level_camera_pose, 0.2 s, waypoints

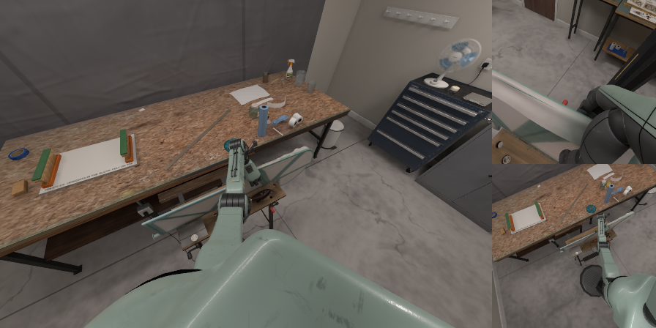R 45 825 597, 4 91 42, 50 35 -79, 38, tips 20 28 148, 27 84 150, 5 84 150, -16 84 145. Base. Head -60 50. Camera 1799, 0 77 64, 100 0 0
R511706399504591542550535421038t500500500i500500500m500500500r500500500 B500500500 E500500

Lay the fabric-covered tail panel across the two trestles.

R511706399504591542550535421035t500501500i500497500r500499500
